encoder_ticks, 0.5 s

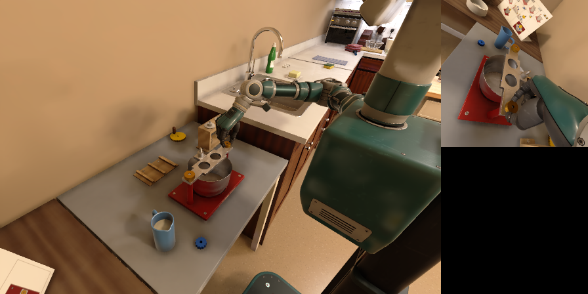R joints 72 59 -76 112 100 -60 -34, 466 -108 154, 1 0 -100, 17 99 0, 12, tips 15 28 125, 16 64 125, 7 45 69, -10 42 62, -22 41 56. Torso joints 676. Base. Camera 49 450 627, 51 -63 -58, -75 -66 7
2866,2723,1187,3320,3189,1367,1660,12,15,28,125,16,64,125,7,45,69,-10,42,62,-22,41,56,676,0,0,2048

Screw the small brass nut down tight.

2866,2724,1186,3321,3188,1367,1661,17,6,26,124,25,68,125,7,45,69,-10,42,62,-21,41,55,676,0,0,2048
